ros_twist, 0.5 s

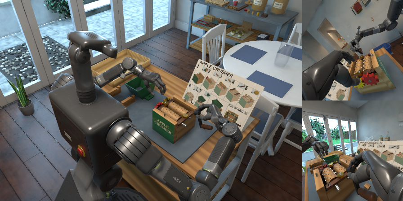R 483 -165 208, -12 81 -57, 80 42 43, 15, tips 14 31 124, 24 61 125, 5 61 126, -11 43 56, -22 42 51. L 439 82 219, 12 -52 -85, -18 83 -53, 59, tips 15 -10 124, 24 -84 126, 6 -84 125, -10 -40 66, -21 -39 60. Base. Camera -295 -637 1035, 53 55 -65, 72 -69 0

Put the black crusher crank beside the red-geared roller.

right_twist: {linear: {x: -0.079, y: -0.048, z: -0.105}, angular: {x: 0.66, y: -0.11, z: -0.06}}
right_gripper: {position: 0.001}
right_thumb: {thumb_x: 0.000, thumb_y: 0.000, thumb_z: 0.000}
right_index: {index_x: 0.000, index_y: 0.000, index_z: 0.000}
right_middle: {middle_x: 0.001, middle_y: 0.000, middle_z: -0.002}
right_ring: {ring_x: 0.000, ring_y: 0.000, ring_z: 0.000}
right_little: {little_x: 0.000, little_y: 0.000, little_z: 0.000}
left_twist: {linear: {x: 0.000, y: 0.000, z: 0.000}, angular: {x: 0.00, y: 0.00, z: 0.00}}
left_gripper: {position: 0.059}
left_thumb: {thumb_x: 0.000, thumb_y: 0.000, thumb_z: 0.000}
left_index: {index_x: 0.000, index_y: 0.000, index_z: 0.000}
left_middle: {middle_x: 0.000, middle_y: 0.000, middle_z: 0.000}
left_ring: {ring_x: 0.000, ring_y: 0.000, ring_z: 0.000}
left_little: {little_x: 0.000, little_y: 0.000, little_z: 0.000}
cmd_vel: {linear: {x: 0.000, y: 0.000}, angular: {z: 0.000}}
